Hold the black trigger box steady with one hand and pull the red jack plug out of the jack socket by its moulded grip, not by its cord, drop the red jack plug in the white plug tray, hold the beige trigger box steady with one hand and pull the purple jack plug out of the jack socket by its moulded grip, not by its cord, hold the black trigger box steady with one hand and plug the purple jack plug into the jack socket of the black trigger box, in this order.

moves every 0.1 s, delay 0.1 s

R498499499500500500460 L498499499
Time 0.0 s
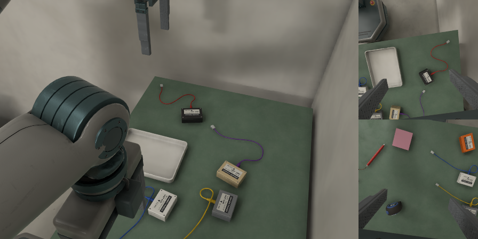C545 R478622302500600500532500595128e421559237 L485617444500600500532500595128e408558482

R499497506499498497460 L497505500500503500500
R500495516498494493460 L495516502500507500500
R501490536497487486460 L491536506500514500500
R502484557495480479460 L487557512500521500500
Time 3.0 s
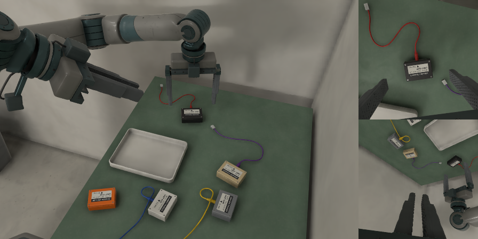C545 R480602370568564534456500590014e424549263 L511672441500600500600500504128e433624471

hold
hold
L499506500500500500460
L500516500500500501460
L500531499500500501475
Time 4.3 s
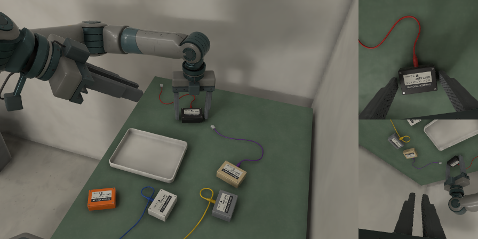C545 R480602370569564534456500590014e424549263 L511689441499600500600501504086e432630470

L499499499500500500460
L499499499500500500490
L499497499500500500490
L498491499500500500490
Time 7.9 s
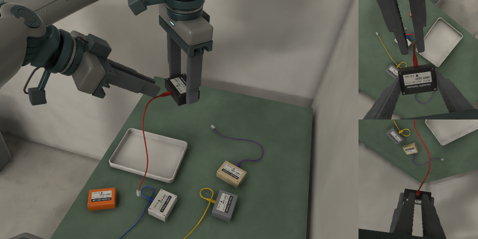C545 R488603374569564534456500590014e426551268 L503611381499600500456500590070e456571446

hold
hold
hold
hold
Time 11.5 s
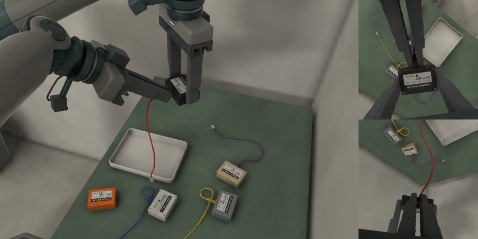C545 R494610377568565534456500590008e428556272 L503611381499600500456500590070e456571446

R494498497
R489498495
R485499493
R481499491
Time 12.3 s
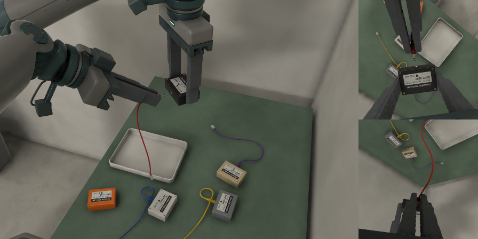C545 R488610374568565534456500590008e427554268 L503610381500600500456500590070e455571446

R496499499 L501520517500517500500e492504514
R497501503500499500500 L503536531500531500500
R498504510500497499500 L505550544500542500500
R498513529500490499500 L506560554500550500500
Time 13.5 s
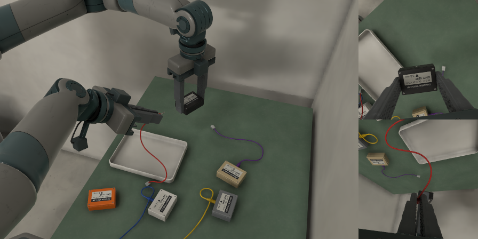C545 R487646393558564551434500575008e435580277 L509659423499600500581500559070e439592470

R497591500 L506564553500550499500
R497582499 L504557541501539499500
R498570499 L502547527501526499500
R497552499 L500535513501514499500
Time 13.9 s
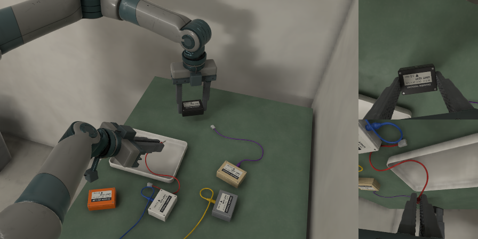C545 R486674394558564551434500575008e436602279 L511680439500600500599500512070e434599474

R498535499 L499525505
R498519499 L499515502
R498509499 L499507500
hold
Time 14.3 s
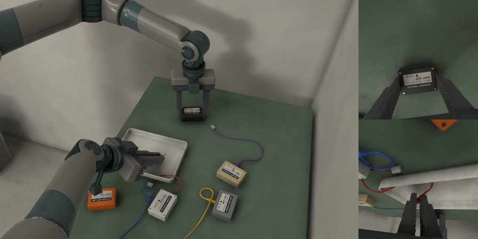C545 R486685394558564551434500575008e435613280 L511688441500600501600500504070e434602474

R498500499500500500522 L499500499500500500522
R499499499
hold
hold
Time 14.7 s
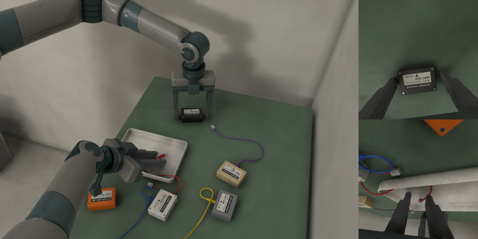C545 R486686394558564551434500575030e435614280 L511689441500600500600500504092e434602474

R499498499 L499498499
R497493498 L499493499
R494486496 L499485499
R489470492 L498468499
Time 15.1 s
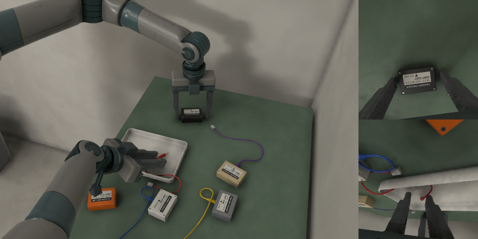C545 R486685393558564551434500575030e435614280 L511688441500600500600500504092e434602474

R484456487 L498455499
R484452486 L498454499
R485458488 L498463500
R490472492 L499478500
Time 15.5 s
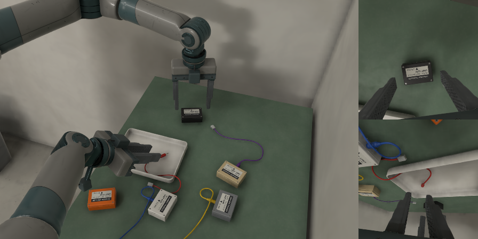C545 R482673390558564551434500575030e436606275 L511676441500600500600500504092e433600475

L499489500
hold
hold
hold
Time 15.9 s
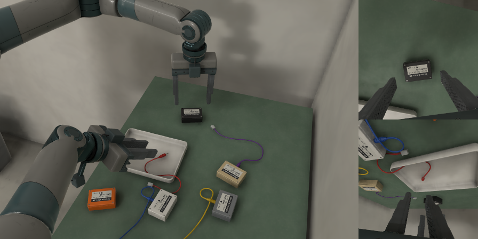C545 R481668389558564551434500575030e436600273 L511672441500600500600500504092e433598475

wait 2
R498488496500501500500 L503499489500504500500e509497494
R498475493500503500500 L508499476500508500500
R498452486500506500500 L517498454500515500500
R498434481500508500484 L524498436500520500500
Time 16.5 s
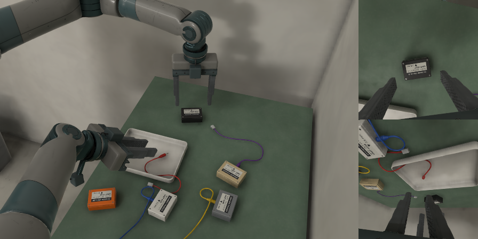C545 R480666388558564550435500576030e436598272 L512672439500600500600500501092e435598474

R499419476500509500500 L530498423500525500500
R498413475500510500500e494457491 L532498417500527499500e550500444
R497410475500510500500e487434488 L533498414500528499500e550499438
R497410475500510500500 L533498414499528499500e548499434
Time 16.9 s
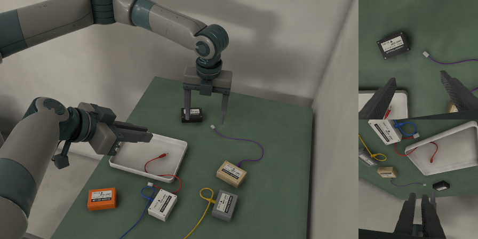C545 R481644382563564545442500582014e435583268 L521672418500600500597500477092e448598461

R498409475500510500500 L532498415499527499500
R496414476499509500500 L529498421500525499500
R497429480499508500500 L523498437500520499500
R497447485 L516498456500514499500
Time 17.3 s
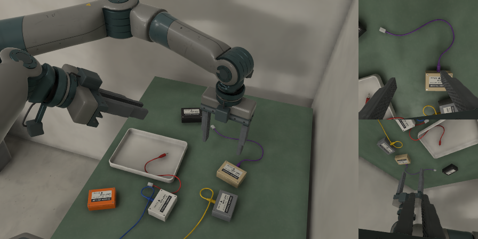C545 R480616374567564538451500587014e430562264 L532672392500600500586500450092e462598441

R498468491500504500500 L508499476
L503499489
R498493499500501500500
hold
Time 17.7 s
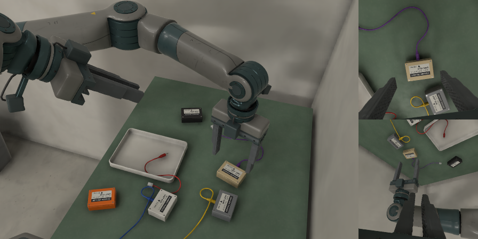C545 R480603370569564534456500590014e426552263 L536672381500600500580500440092e467598431

hold
hold
hold
L499506499500500500494
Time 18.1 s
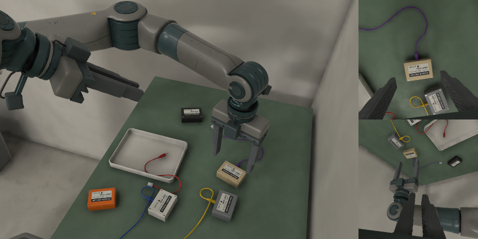C545 R480603370569565534456500590014e426552263 L536672381500600500580499439092e467598431

L499516499
R499499499 L500531499
L500542499e504520490
L500541499
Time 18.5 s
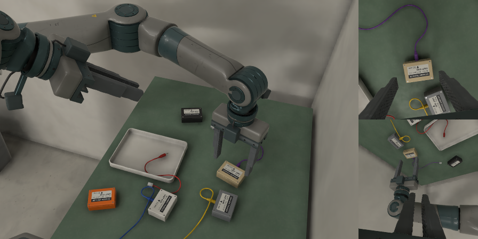C545 R480602370569564534456500590014e426552263 L537676380500600500580500439086e467600430

L499532499500500500500
L499519499
hold
hold
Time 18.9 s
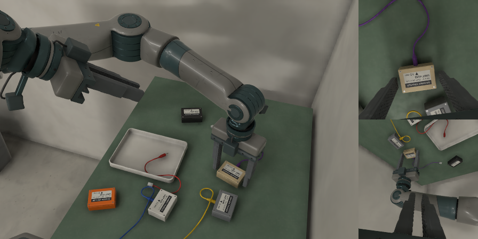C545 R480603370569565534456500590014e425553263 L537688380500600500580500439086e468605429

L498500500500500500460
L498499500500500500460
L498499500500500500460
L499499500500500500490
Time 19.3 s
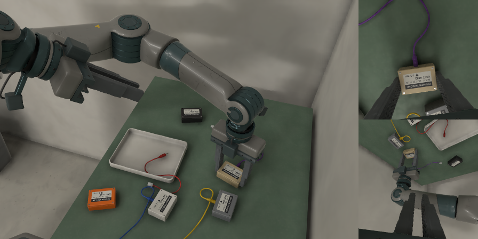C545 R480602370569565534456500590014e425553263 L537689380500600500580500439070e468606428

L499497499500500500490
R498499500 L498490499500499500490
L497480499500497500500
L493463500501488500500
L489448500501478500500
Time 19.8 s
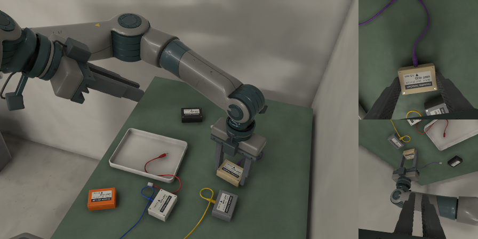C545 R480603370569565534456500590014e425553263 L537686380500600500581500441070e468605429

L483442500500465500500e495473514
R498499499 L478442500500455500500e494472515
L475445500500448500500e492473517
L473447500500445501500e493476514
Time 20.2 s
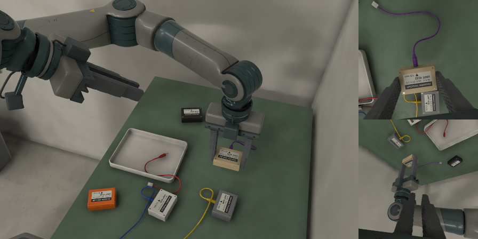C545 R480602370569564534456500590014e426552263 L532669380500600500597499474070e466597434

L473448500500444501500e491477515
L473448500500443501500e493478511
L473448501500443501500e493478510
L473448501500443501500e492477510
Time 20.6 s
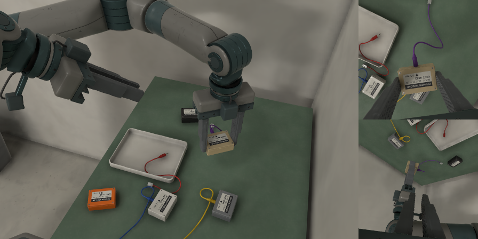C545 R480603370569565534456500590014e426552263 L524653381501600500594500534070e463589439

L473448500500443501500
L473448500500443501500
L473448500500443501500
L473448500500443501500
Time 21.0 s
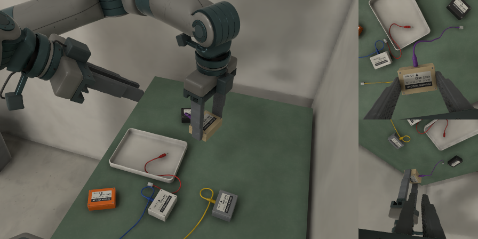C545 R480603370569565534456500590014e426552263 L516637381500600500557500582070e460582443

R499499500 L473448500500443500500e492474504
R502499501 L473448500500444500500
R510500504 L474450500500446500500
R518500508 L475454500500450501500
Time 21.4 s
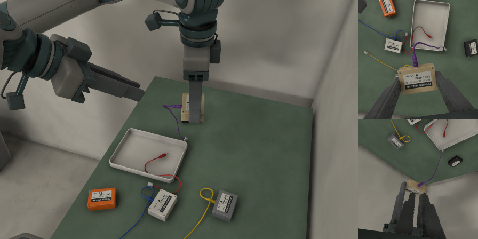C545 R481603370569565534456500590014e426553263 L508622381501600500499500600070e457575446

R521501509 L481464500500461501500
R519500508 L487476500500473501500
R512500505 L492486500
hold
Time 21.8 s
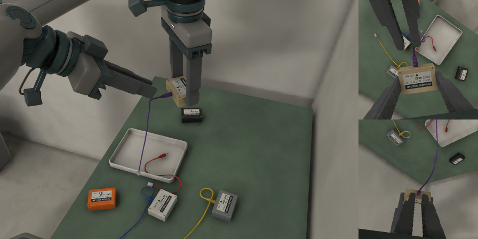C545 R487603373568565534456500590014e427554266 L503611381500600500459500591070e454569446

L497496499
hold
hold
hold
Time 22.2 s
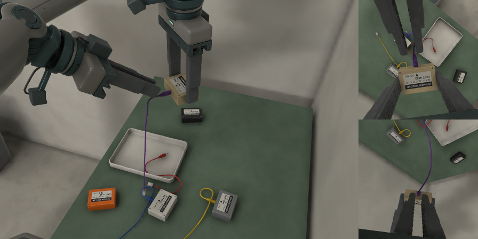C545 R488603374569565534456500590014e427555267 L503610381500600500456500590070e454568446

hold
hold
L498499499
hold
